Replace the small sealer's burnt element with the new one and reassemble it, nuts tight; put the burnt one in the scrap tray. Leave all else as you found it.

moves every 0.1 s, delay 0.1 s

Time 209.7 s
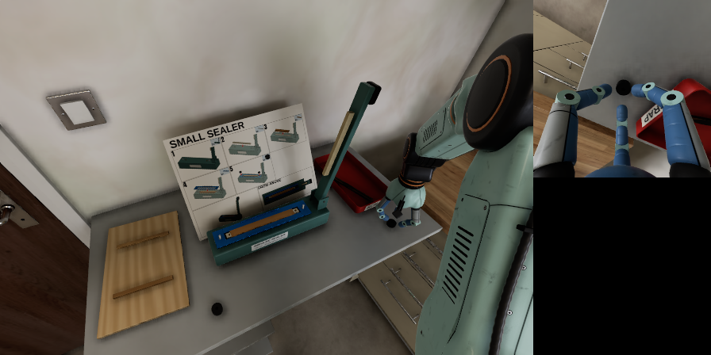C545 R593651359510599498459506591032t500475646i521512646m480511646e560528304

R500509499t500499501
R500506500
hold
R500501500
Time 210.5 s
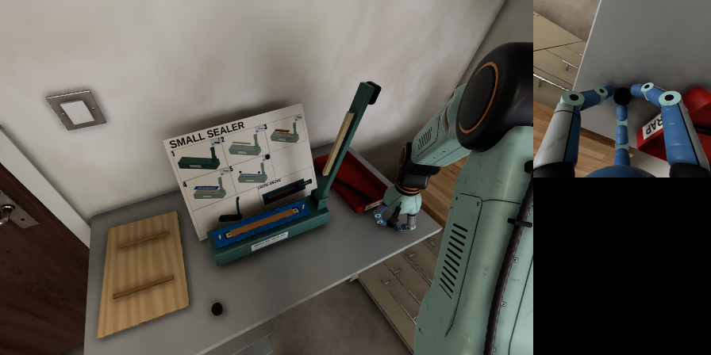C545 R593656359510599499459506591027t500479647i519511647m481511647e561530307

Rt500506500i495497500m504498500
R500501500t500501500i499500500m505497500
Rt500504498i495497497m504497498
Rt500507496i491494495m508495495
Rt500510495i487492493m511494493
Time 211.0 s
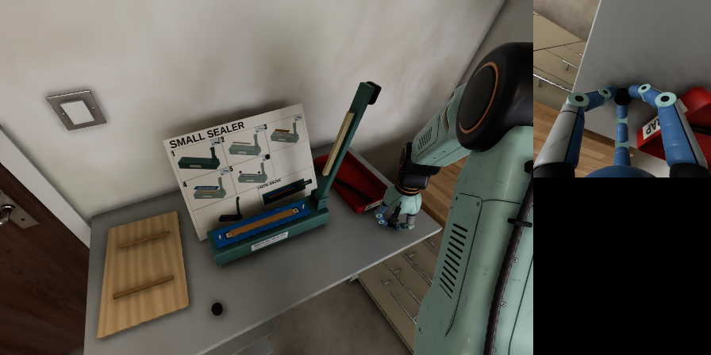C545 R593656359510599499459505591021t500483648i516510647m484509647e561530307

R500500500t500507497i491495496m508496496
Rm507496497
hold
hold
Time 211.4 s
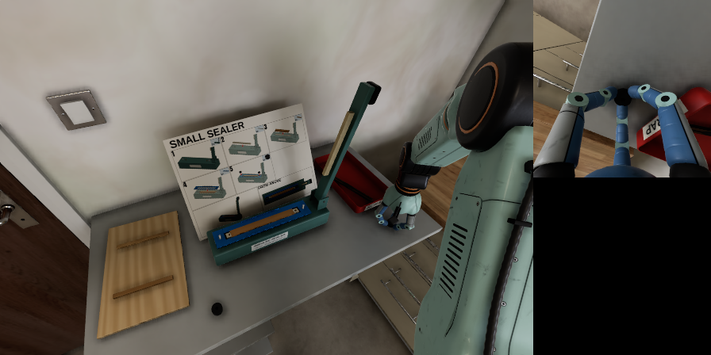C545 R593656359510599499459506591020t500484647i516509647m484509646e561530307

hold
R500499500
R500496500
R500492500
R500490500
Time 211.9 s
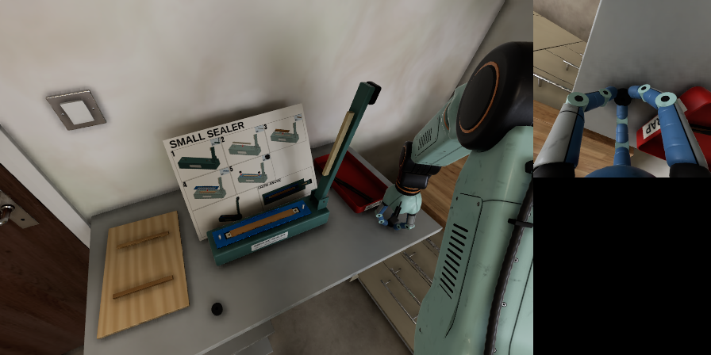C545 R593655359510599499459506591020t500484647i516510647m484509646e561529306

R500489500
R500488500
R500488500
R500493500
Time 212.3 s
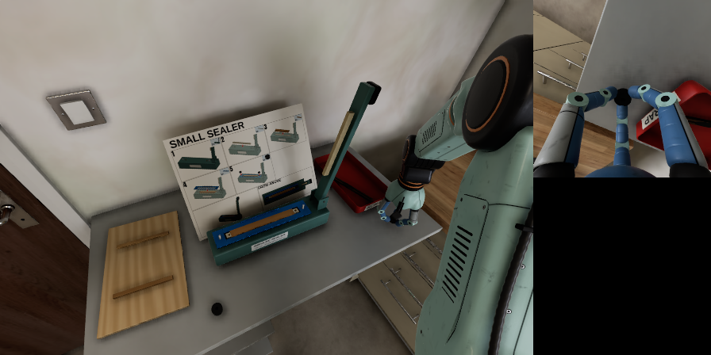C545 R593650359510599499459505591020t500484647i516510647m484509646e560527304

R500498500
hold
Ri492494495
R499499500
R496492499500499500500
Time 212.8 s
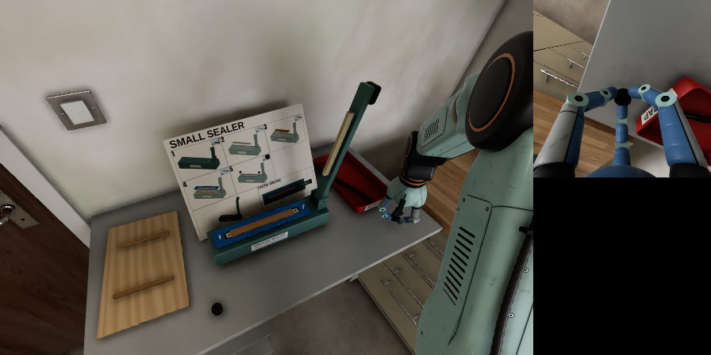C545 R593648359510599499459506591020t500484647i516510647m484509646e559526303

R489485497500498500500
R474484492501495500500
R460487489500492500500
R453489487500491500500
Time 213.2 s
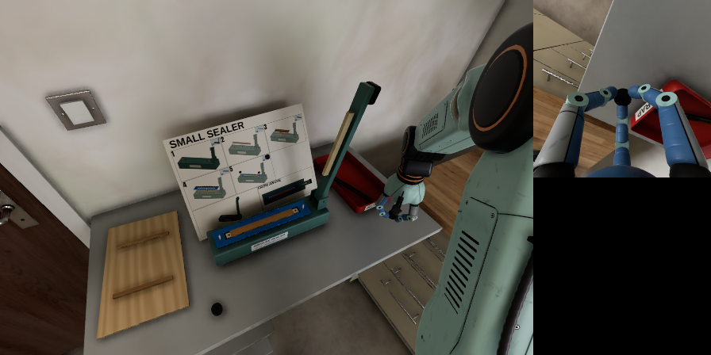C545 R587643357510599500456505589020t500483647i516509646m484509646e555523298

R452489487500491500500t500507497i491494496m509495496
R451489486500491500500t500508496i490493495m510494495
R452489486499491501500t500509496i489493495m511494495
R451489486499491501500
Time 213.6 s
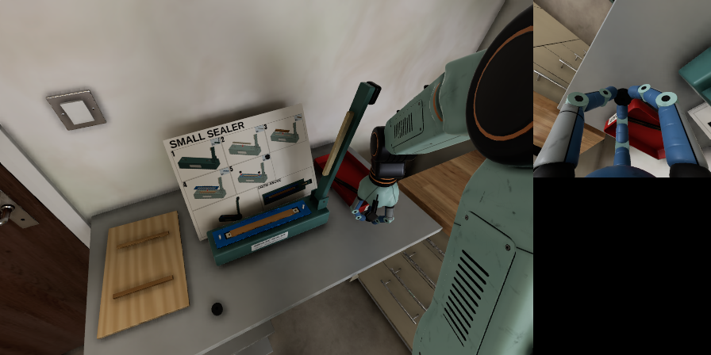C545 R566638352511599501444505583019t500484647i516509646m484509646e547517288

R452489488500491501500
R452489491500491501500i488493494m510493495
R451489496499491501500
R454489509499490501500
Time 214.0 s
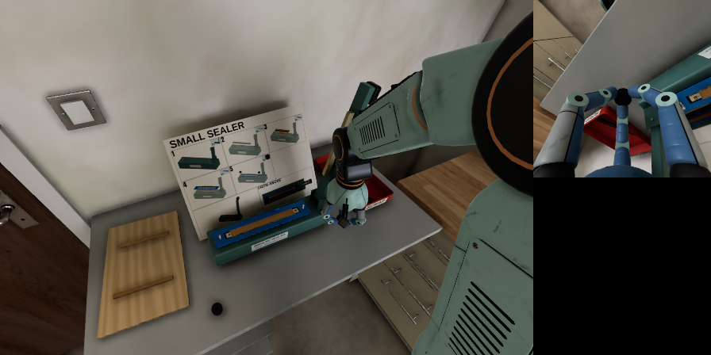C545 R547634347511599503434505575019t500484647i516509647m485510646e541514280

R459489522500490501500
R470489532500492501500
R482490535500494501500
R491496527500496501500
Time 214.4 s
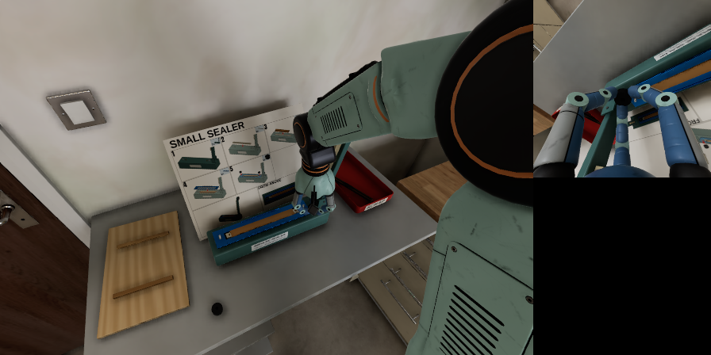C545 R527628355510599504423506564019t500484647i516509647m484509646e537516284

R496504514500498500500
R499505505500499500500t500508497i490494496m508495496
R499502503t500506497i492495496m507496496
R500501501
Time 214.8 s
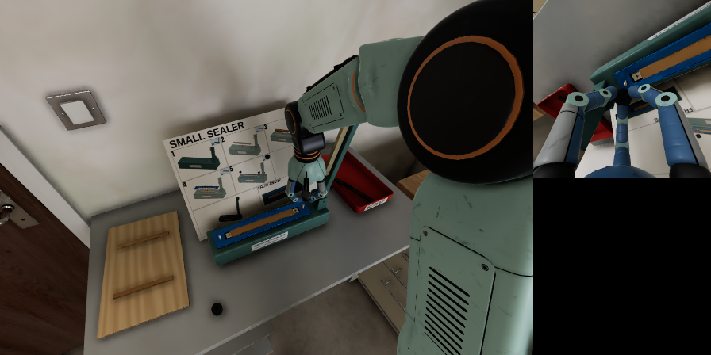C545 R525628362510599504420506560019t500484647i516509647m484509646e535519290

hold
Rm507495497
R500500500
hold
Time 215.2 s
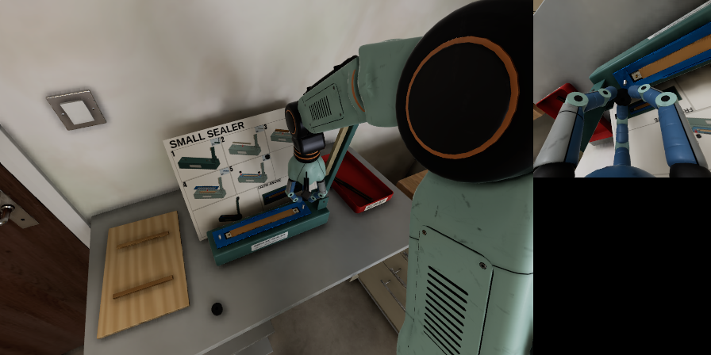C545 R525629363510599504420505560020t500483646i516509647m484509646e535519290

hold
R500505501
R500509501
R500511501
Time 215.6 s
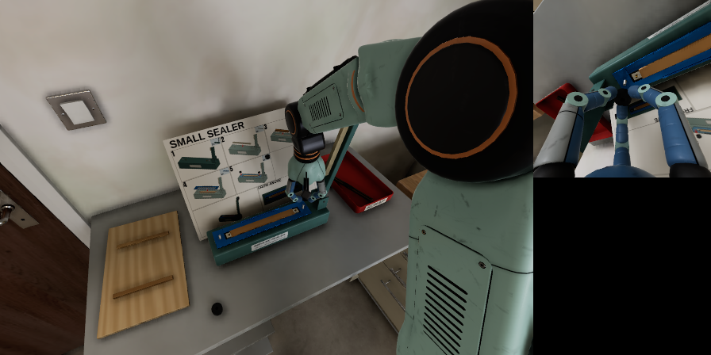C545 R525629363510599504420505560020t500483646i516509647m484509646e535519291

R500509501
R500505500
hold
R500500500
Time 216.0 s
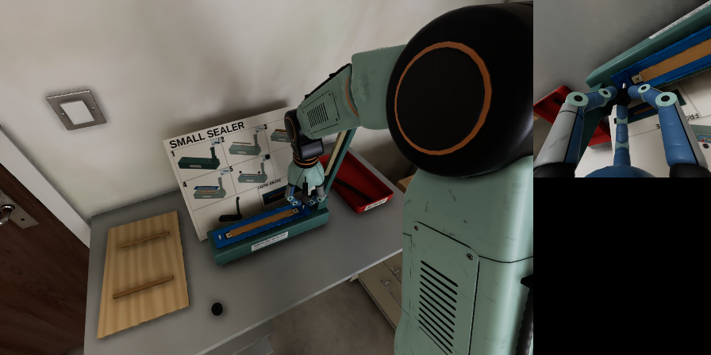C545 R525633363510599504420506560020t500483646i516509647m484509646e535520293

hold
hold
R500502500
R500505500
R500506501
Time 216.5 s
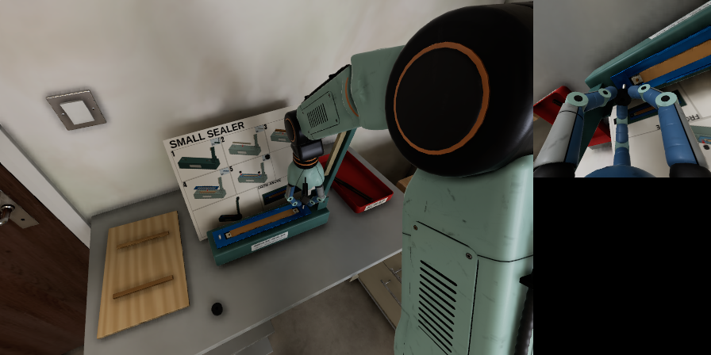C545 R525634363510599504420505560020t500483646i516509647m484509646e535520293

R500505501
R500505500
R500505499
R500500500t500507497i492494496m509495496
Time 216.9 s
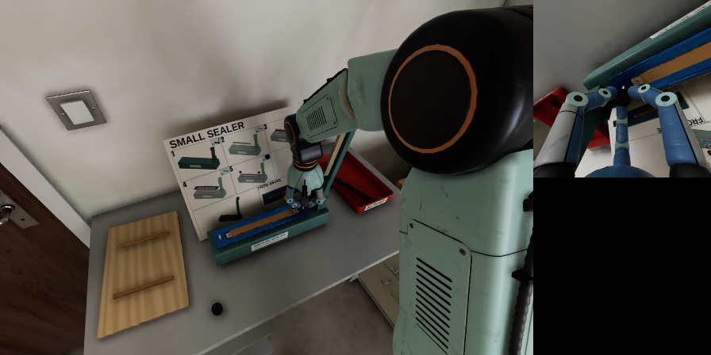C545 R525636364510599504420505560019t500483646i515509646m484509646e534521294

R500499500t500508497i491494496
hold
hold
hold
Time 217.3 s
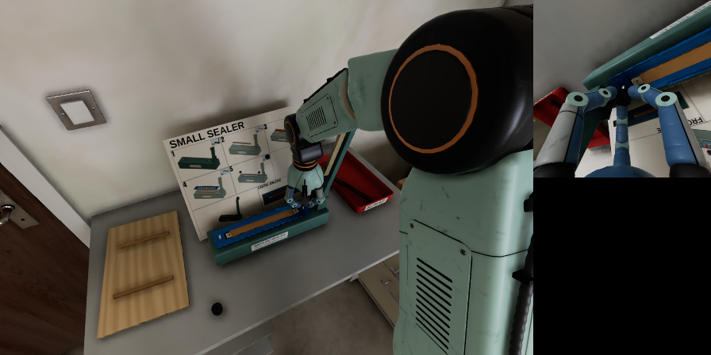C545 R525636364510599504420505560019t500483647i516509646m484509646e534521294

hold
Rt500506498i492495497m508496497
R500502500
R500504500
R500505499t500507497i491494496m509495496
R500500500t500508496i490494495m510494495
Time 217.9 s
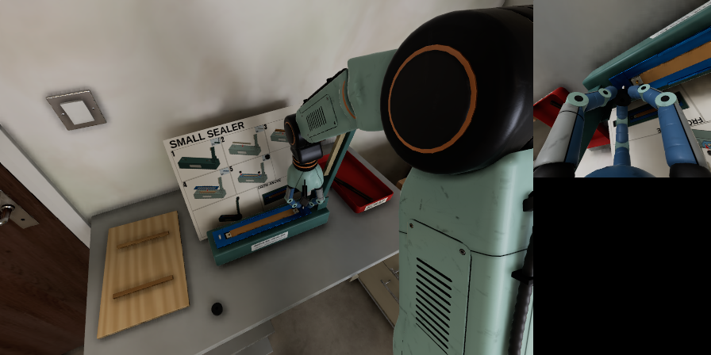C545 R525636364510599504420505560020t500483647i516509647m484509646e534521294

Rt500509496i490493495m511494495
hold
hold
hold
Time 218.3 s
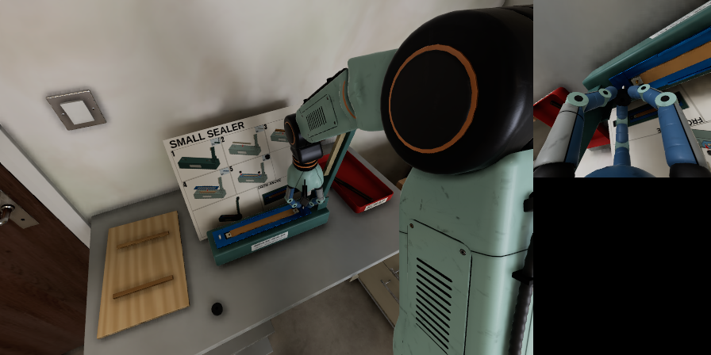C545 R525636364510599504420505560019t500484647i516509647m484509646e534521294

hold
Rm511494494
hold
R500501499i489493494
R500500500m510494495
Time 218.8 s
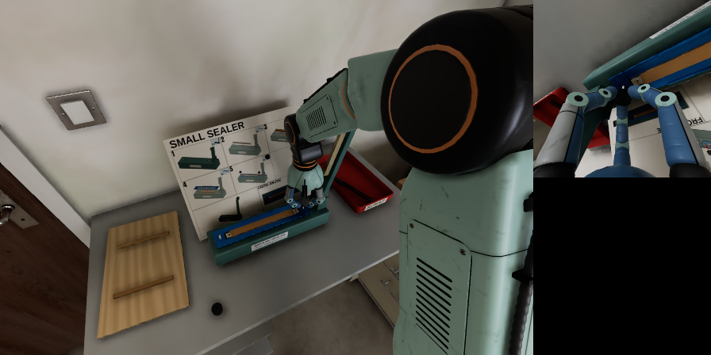C545 R525636364510599504420505560019t500484647i516509647m484509646e534521294

R501499501
R501500500t500508497i490494496m508495496
R499499499t500506497i492495496m507496497
R498498499
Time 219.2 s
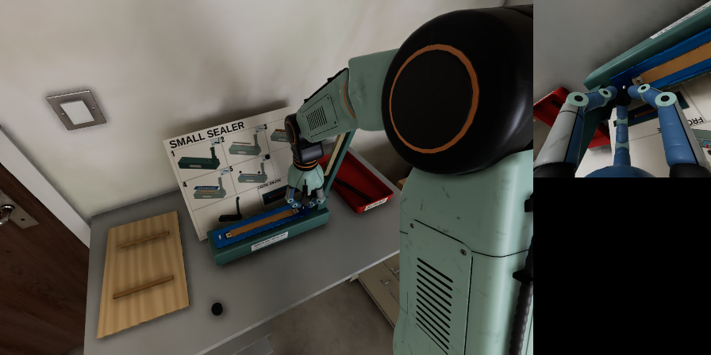C545 R525635363510599504420505560019t500483647i516509647m484509646e535521294

hold
R500501500
R500502500
R500502500
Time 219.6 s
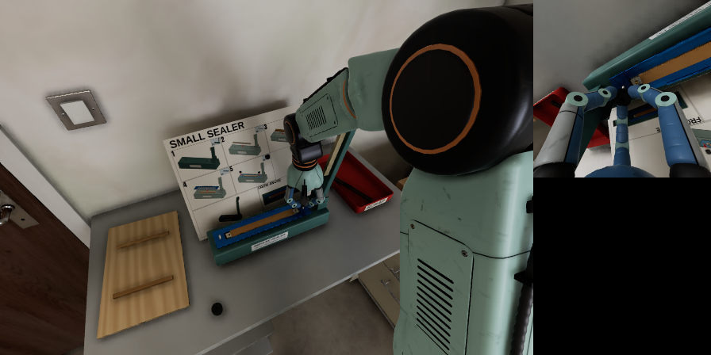C545 R524635363510599504420505560020t500483646i516509647m484509646e534521294

hold
R500501500
R500502500
hold
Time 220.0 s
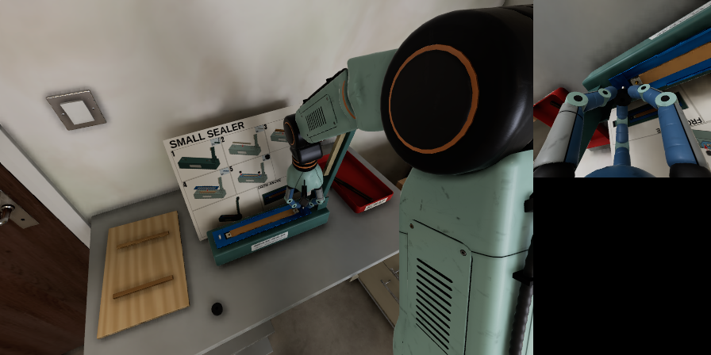C545 R524636363510599504420505560020t500483646i516509647m484509646e534521294

Rt500507497i491495496m508494496
Rt500508497i490494495m509494495
Rt500509497i489494495m510493495
hold
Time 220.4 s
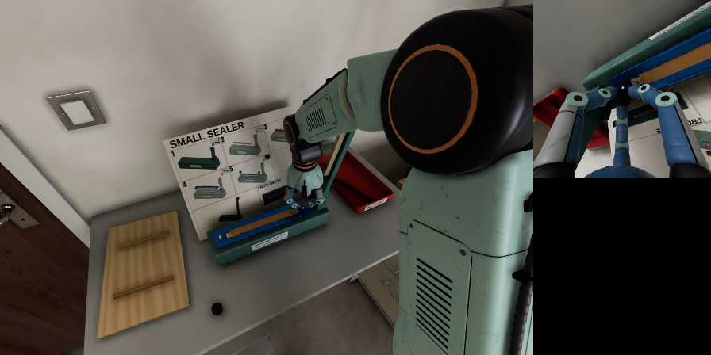C545 R524636363510599504420505560019t500483646i516509646m484509646e534521294

Rt500509496m510494495
R500501501
R500500502
R500500501
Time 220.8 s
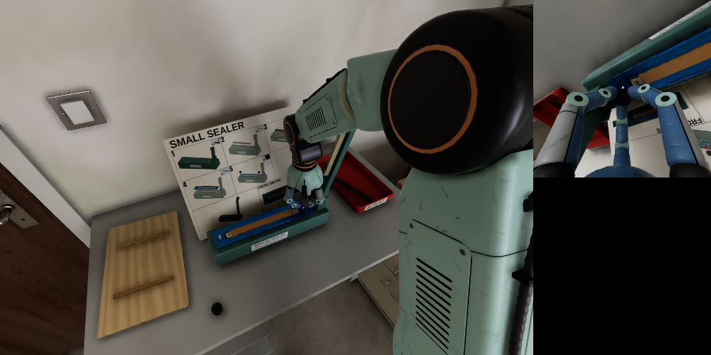C545 R524636363510599504420505560019t500483647i516509646m484509646e534521294

R500500499t500508497i490494495m508495496
R500501499t500506497i492495496m507496497
hold
R500502500
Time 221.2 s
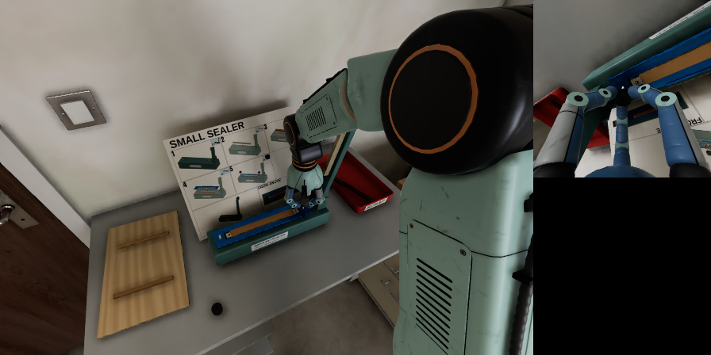C545 R524636363510599504420505560019t500483647i516509647m484509646e534521294

Rt500507497i491494496m508495496
R501501502t500508497m510494496
R501500501t500509497i489493495m511494495
hold
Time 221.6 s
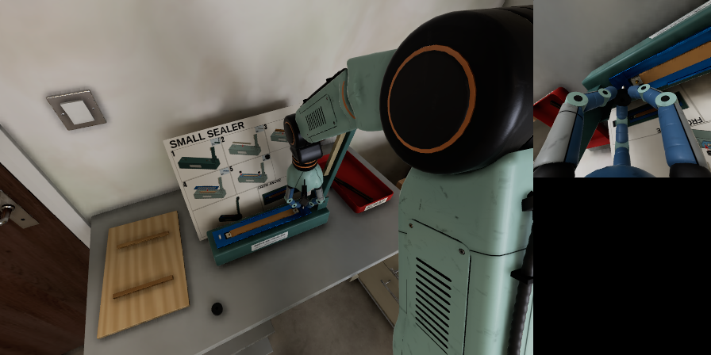C545 R524636364510599504420505560019t500483646i516509647m484509646e534521294

R500501499t500509496
hold
R500502500
hold
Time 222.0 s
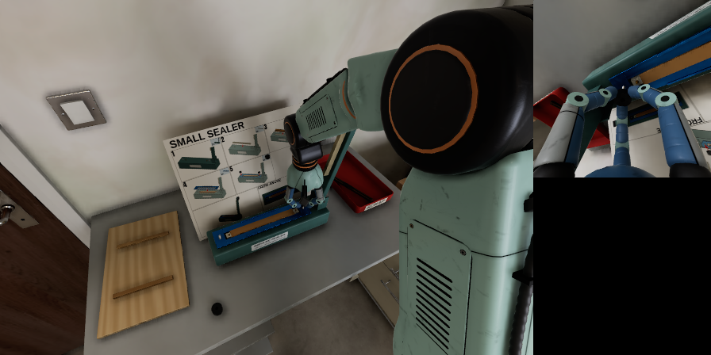C545 R524636363510599504420505560019t500484647i516509647m484509646e534521294

R502501500
R501500500
hold
R500501500
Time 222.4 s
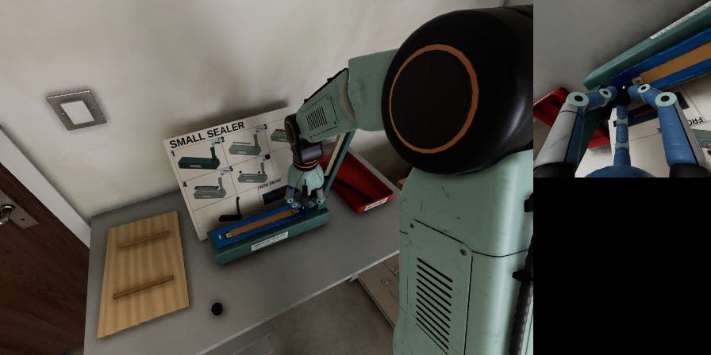C545 R525636364510599504420505560019t500484646i516509647m484509646e535521294

R500502500t501506498i492495496m507495497
Rt501506497i491495495
Rt501507497i490494495m509494496
R501501499t501509496i489493495m510494495
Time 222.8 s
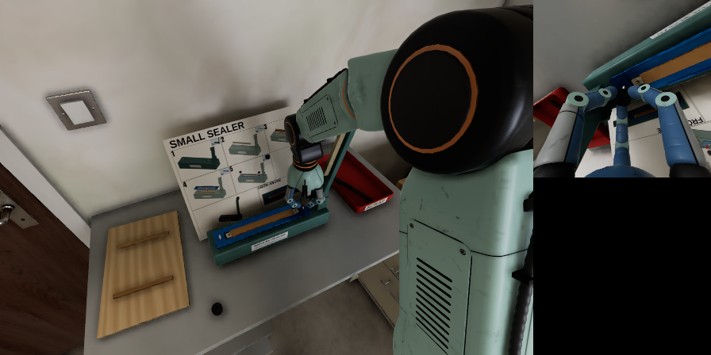C545 R525636364510599504420505560019t500483647i516509646m484509646e534521294

R502500499m511494494
R501500499
R499499499t501508497i490494496m509495496
Rt501506497i492495496m506496497
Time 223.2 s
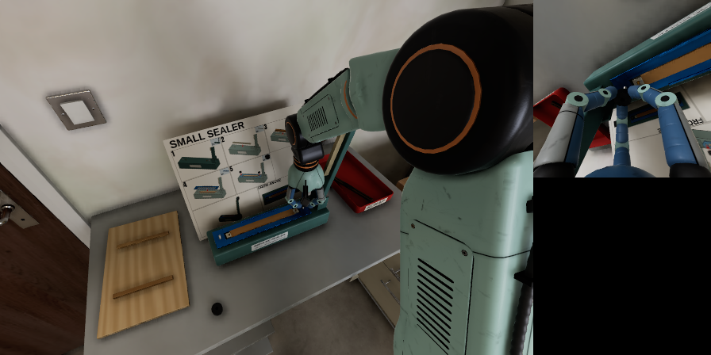C545 R525635363510599504420505560019t500483647i516509647m484509646e535521294

R499501500
hold
R500502500
hold
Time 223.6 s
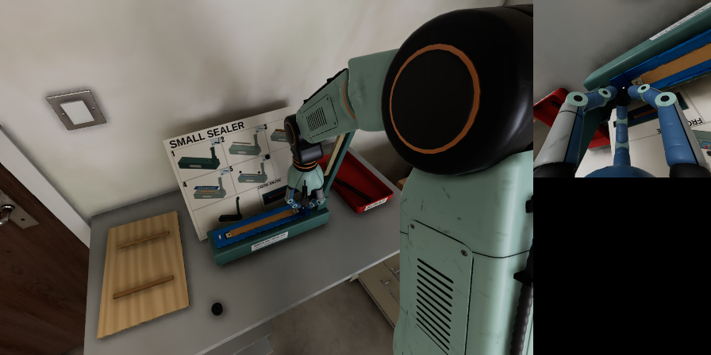C545 R525636363510599504420505560020t500483646i516509647m484509646e535521294

hold
Rt501508497i491495495m508495496
R500501500t501507498i492495496m507496497
R500502500
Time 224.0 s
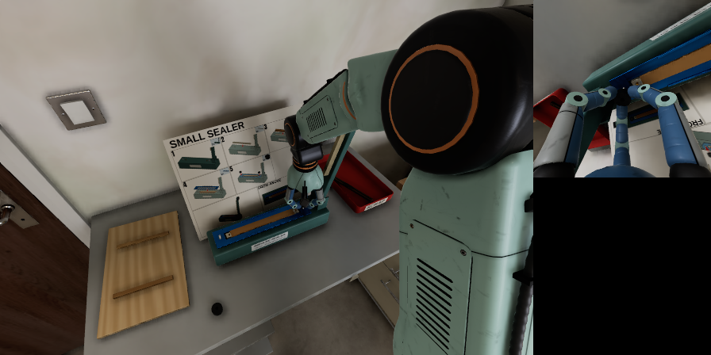C545 R525636363510599504420505560020t500483646i516509647m484509646e534521294

hold
R500501501
R500501501
R500502500
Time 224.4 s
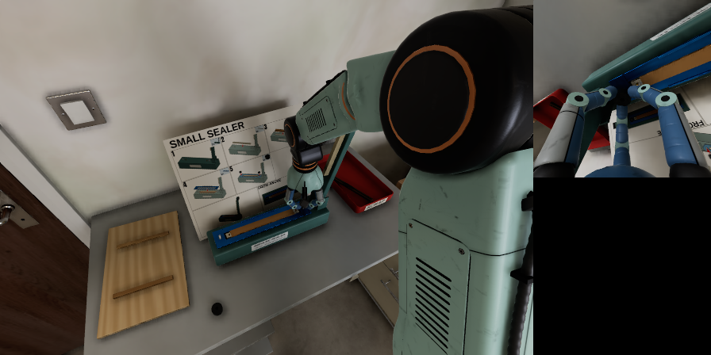C545 R525637363510599504420506560020t500483647i516509646m484509646e534521294

hold
R500502500
hold
R500501500
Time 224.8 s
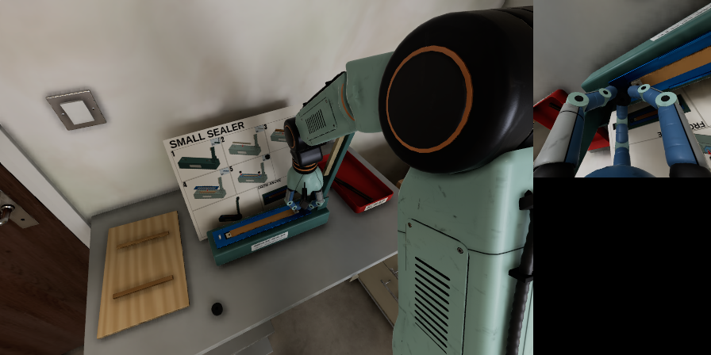C545 R525637363510599504420505560020t500483647i516509646m484509646e534521295

R500501501
R500502501
R500502500
Rt501508496i491495496m508495496
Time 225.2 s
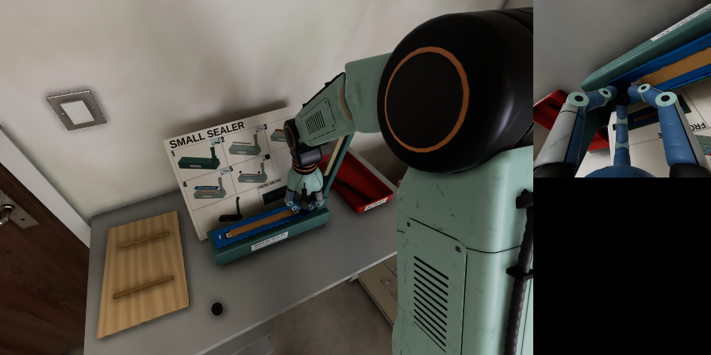C545 R525638363510599504420506560020t500483647i516509646m484509646e534521295

R500501501t501509495i489495495m509494495
R500502500t501507497i492496497m507496497
R500502500t501507497i491496496
R500503500t501508496i490495495m508495496
Rt501509496i489494495m509494495
Rt501510496m510494495
R500501500499499500500t501509496
Rt501509496
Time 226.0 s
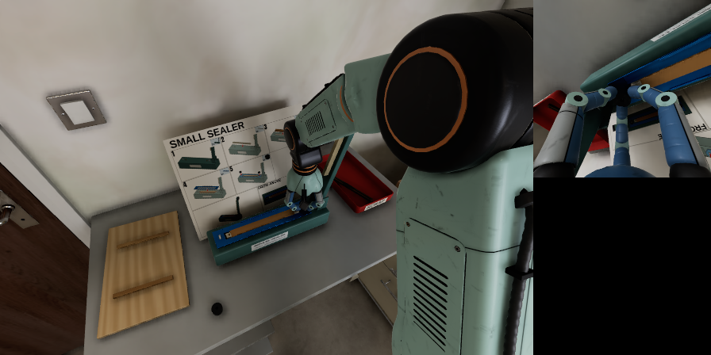C545 R525638363510599504420505560019t500483646i516509646m484509646e534522295

R500502500
R500500500
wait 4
R500500500499500501500t501507497i492495496m508495496
R500499500t500502499i497498499m503498499
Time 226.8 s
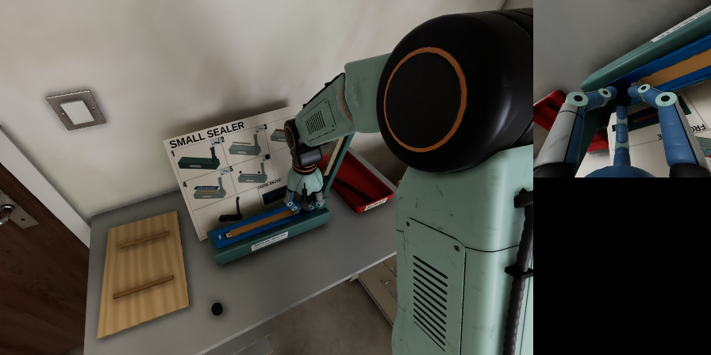C545 R525638363509600503420506560019t500483646i516509646m484509646e534522295

R500499498498501502500t500499500i501501500m499501500
R499498496497501503500t500497500i503502500m497502500
R499498495497500503500t500495500i505502500m496502500
R499499495497500503500t500483500i514508500m487508499
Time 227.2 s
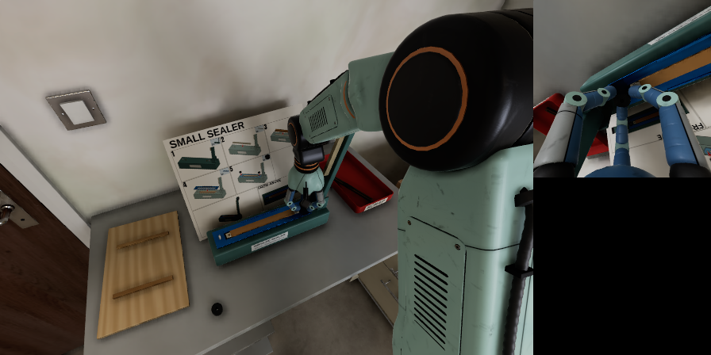C545 R524638362506600500420505560026t500481647i517510646m479511647e535522295

R499499494497500503500t500473500i523513500m475515498
R500499494497500502500i519511500m474516497
R500500495m488507500
R500501495m500500501
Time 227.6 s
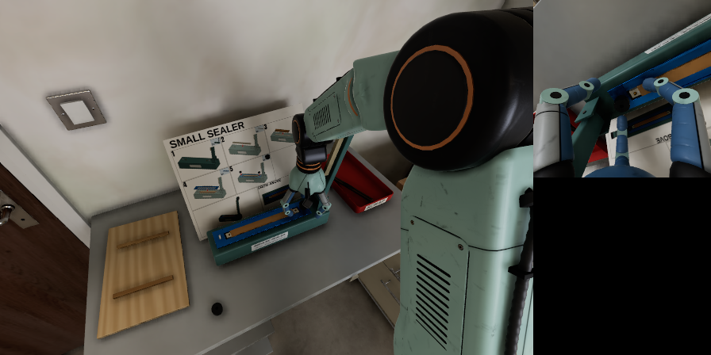C545 R524637359502600496420505560077t500455647i538522647m455526646e536521295

R499500495m505497501
R497500494
R488500488
R482500484
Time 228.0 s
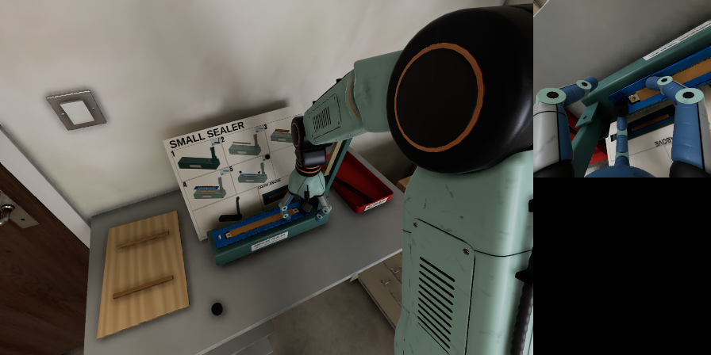C545 R523638356502600496420505560078t500453647i540523647m459524646e535521294

R492500490
R507500500m503498500
R514500503
R514500501m500495500
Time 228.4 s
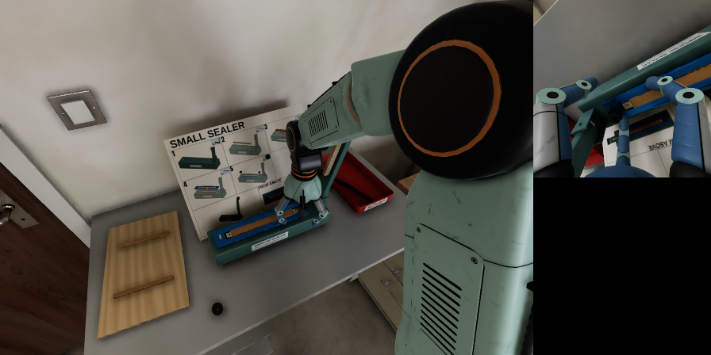C545 R521637354502600496420505560078t500453647i540523647m461529646e535520292

R513500496
R511501491m499488500
R507501487m503485500
R502500483499501500500m509486500
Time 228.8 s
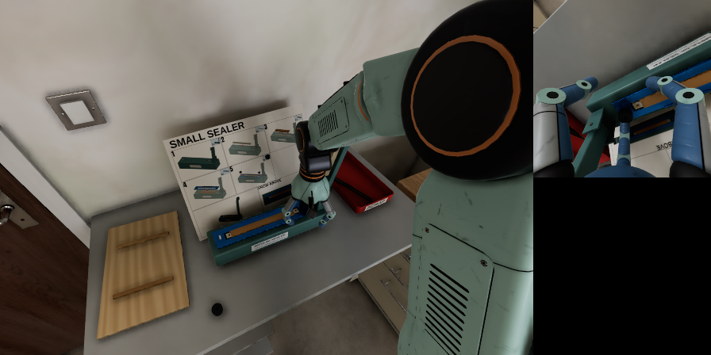C545 R525638352502600496420504559085t500453647i540523647m450532646e536519290

R494500481m514486500
R487500484m516490499
R480500496m510494499
R479500508m501505500
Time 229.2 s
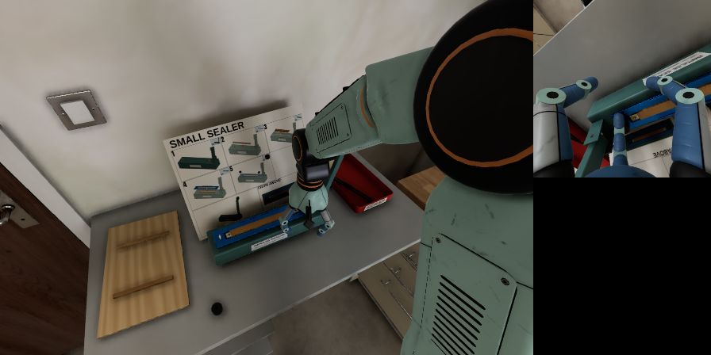C545 R522637346502600496420504560074t500453647i540523647m462515646e536517286

R488501516m497508501
R499501518m496508501
R509500514
R514500508m498502500
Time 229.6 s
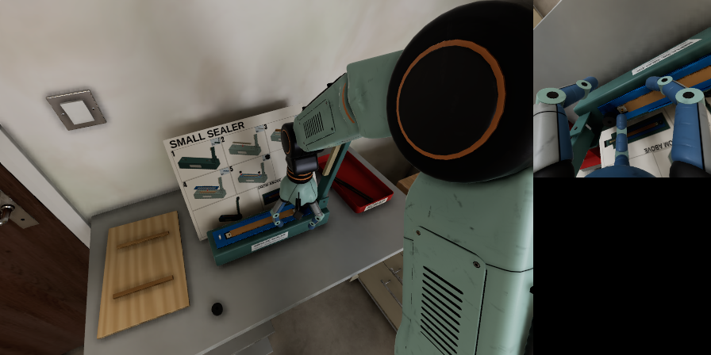C545 R518638351502600495420505560076t500453647i540523647m461522647e534519291

R515500504
R513500501m495498500
R513500496m495496500
R511500491m497492500
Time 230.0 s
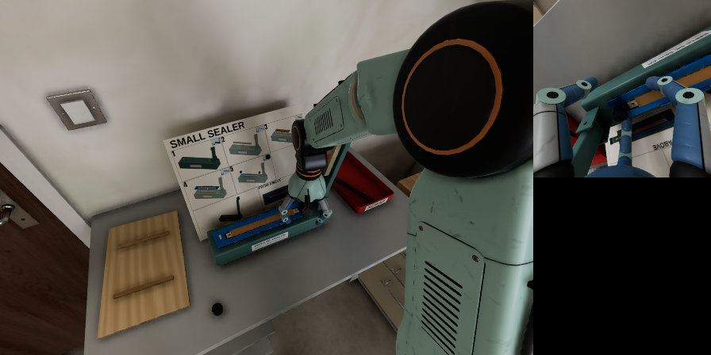C545 R524638354502600495420504559081t500453647i540523647m460533646e536520292

R507500487m501488500
R502500483m506486500
R494500481m511483500
R487500482m517487500
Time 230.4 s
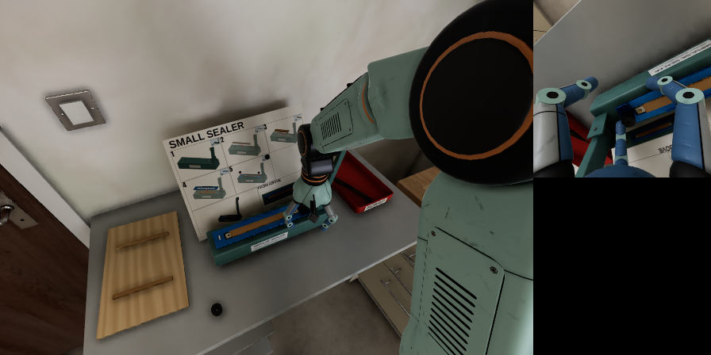C545 R525638349502600496420504560086t500453647i540523647m445525646e537518288

R480500494m517491500
R478500507m506502500
R487501516m500507501
R499501518m498508501
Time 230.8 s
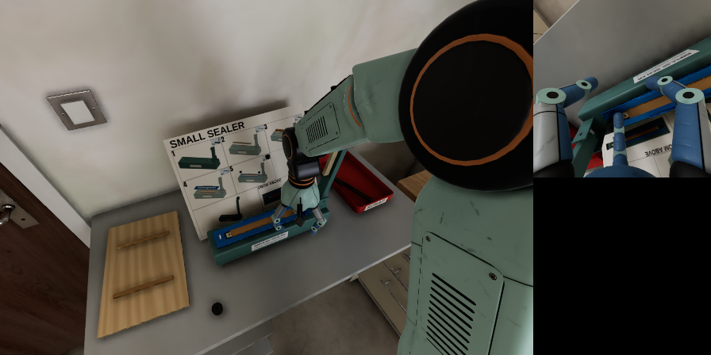C545 R518637349502600495420505560074t500453647i540523647m462517646e535518288

R509500514m497505500
R513500508
R514500503
R514500501m495498500
